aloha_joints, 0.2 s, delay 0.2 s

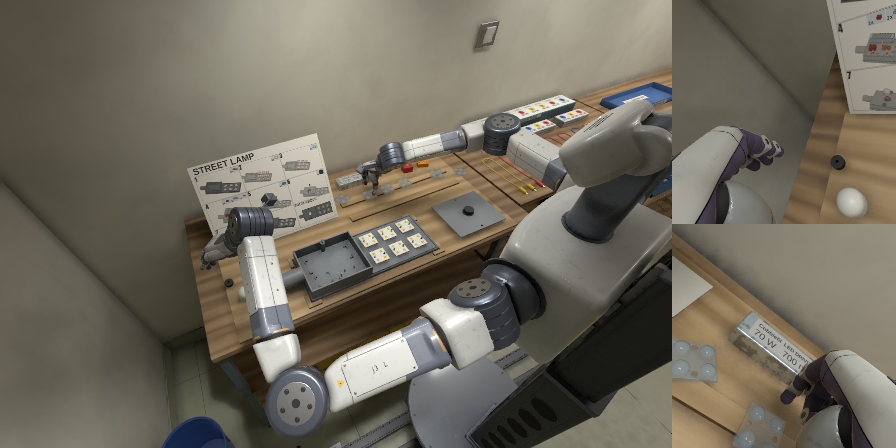R joints 89 17 -101 76 -126 70 -99, 685 -55 59, 0 0 -100, 98 -21 0, 31, tips 15 15 124, 15 79 125, 6 44 74, -10 40 66, -22 39 59. L joints 51 74 -31 100 55 -89 48, 542 512 202, 0 0 -100, -83 -55 0, 96, tips 15 12 123, 21 -106 124, 4 -106 125, -13 -107 122, -28 -104 102. Torso joints 644. Base. Camera -17 581 854, 57 -39 -72, -59 -80 -4
[0.896, 1.290, -0.535, 1.753, 0.952, -1.549, 0.832, 1.00, 0.015, 0.012, 0.123, 0.021, -0.106, 0.124, 0.004, -0.106, 0.125, -0.013, -0.107, 0.122, -0.028, -0.104, 0.102, 1.552, 0.299, -1.758, 1.327, -2.191, 1.221, -1.723, 0.33, 0.015, 0.015, 0.124, 0.015, 0.079, 0.125, 0.006, 0.044, 0.074, -0.010, 0.040, 0.066, -0.022, 0.039, 0.059, 0.644, 0.000, 0.000, 0.000]

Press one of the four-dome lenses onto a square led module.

[0.895, 1.291, -0.535, 1.753, 0.953, -1.548, 0.832, 1.00, 0.015, 0.012, 0.123, 0.021, -0.106, 0.124, 0.004, -0.106, 0.125, -0.013, -0.107, 0.122, -0.028, -0.104, 0.102, 1.515, 0.289, -1.777, 1.307, -2.222, 1.185, -1.710, 0.33, 0.015, 0.015, 0.124, 0.016, 0.079, 0.125, 0.006, 0.044, 0.073, -0.010, 0.040, 0.066, -0.021, 0.040, 0.059, 0.644, 0.000, 0.000, 0.000]
